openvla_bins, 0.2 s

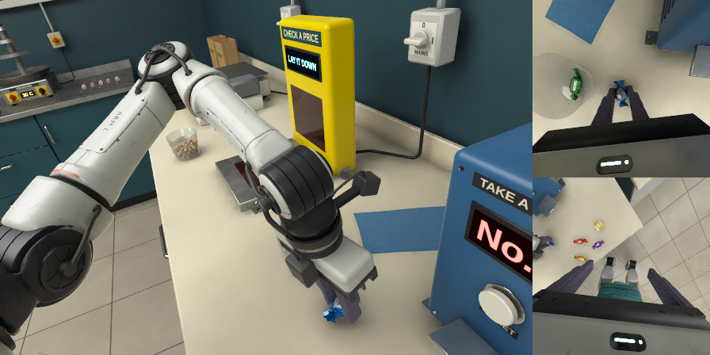R -69 152 34, 15 84 52, -39 54 -75, 128. L 115 192 490, 33 72 61, 58 35 -73, 29. Camera 457, -15 -84 -52

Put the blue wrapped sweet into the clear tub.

128 128 128 128 128 128 255 126 113 118 128 128 128 50
